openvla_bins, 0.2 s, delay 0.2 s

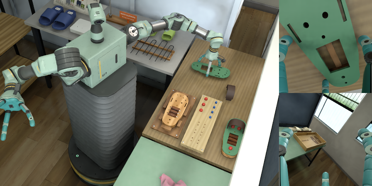R -475 120 1111, 17 78 -60, -98 11 -14, 142, tips 0 -82 147, 71 41 147, -71 41 147. L 474 -181 2089, -4 66 75, -26 72 -65, 142, tips 0 82 147, 71 -41 146, -71 -41 146. Base. Camera 2268, 4 -66 -75

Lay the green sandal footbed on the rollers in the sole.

128 128 128 128 128 128 255 128 128 128 128 128 128 128 128 128 128 128 128 128 128 128 229 128 124 129 122 132 129 133 131 129 128 128 128
